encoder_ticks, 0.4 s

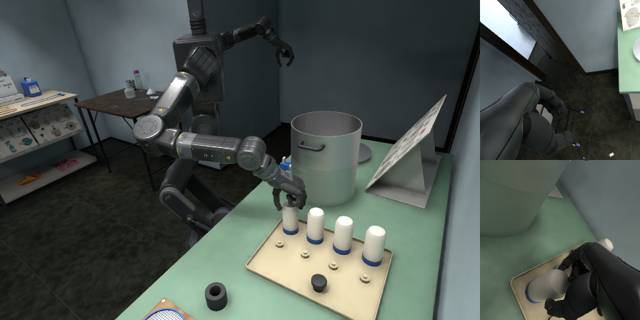R joints 133 130 -135 101 74 -51 -19, 260 -578 99, 0 0 -100, 100 -5 0, 31, tips 15 14 124, 15 77 125, 6 43 74, -10 40 66, -21 39 60. L joints 67 83 -51 130 72 -78 47, 382 330 340, 0 0 -100, -100 0 0, 26, tips 15 -26 124, 24 -67 125, 6 -67 125, -10 -41 66, -21 -39 60. Torso joints 367. Base. Camera 143 -1261 641, -3 88 -48, 100 -2 -8
3558,3527,511,3203,2891,1472,1836,31,15,14,124,15,77,125,6,43,74,-10,40,66,-21,39,60,2812,2996,1468,3529,2865,1159,2580,26,15,-26,124,24,-67,125,6,-67,125,-10,-41,66,-21,-39,60,367,0,0,2048

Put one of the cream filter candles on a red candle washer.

3558,3527,512,3203,2891,1472,1836,26,15,20,124,15,77,125,6,43,74,-10,40,66,-21,39,60,2812,2996,1468,3529,2865,1159,2580,26,15,-26,124,24,-68,125,6,-67,125,-10,-41,66,-21,-39,59,367,0,0,2048
